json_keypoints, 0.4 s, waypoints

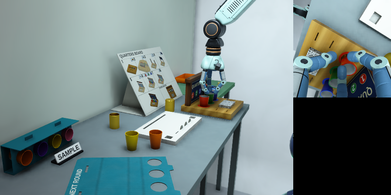R 370 -45 112, -1 -1 -100, 100 -8 -1, 22, tips 0 -19 147, 16 10 146, -17 9 146. Base. Camera 129 1127 398, 40 -88 -26, -91 -42 1
{"arm": {"points": [371.2, -43.8, 232.4, 348.9, -43.1, 112.7, 391.1, -46.6, 112.3], "thumb": [0.0, -19.4, 146.7], "index": [16.3, 9.6, 146.3], "middle": [-16.7, 9.3, 146.2]}, "base": [0.0, 0.0, 0.000]}

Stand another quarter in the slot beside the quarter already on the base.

{"arm": {"points": [404.6, 115.2, 224.1, 382.5, 116.8, 104.2, 424.8, 113.7, 103.9], "thumb": [0.0, -19.5, 146.7], "index": [16.4, 9.8, 146.2], "middle": [-16.8, 9.5, 146.1]}, "base": [0.0, 0.1, 0.000]}
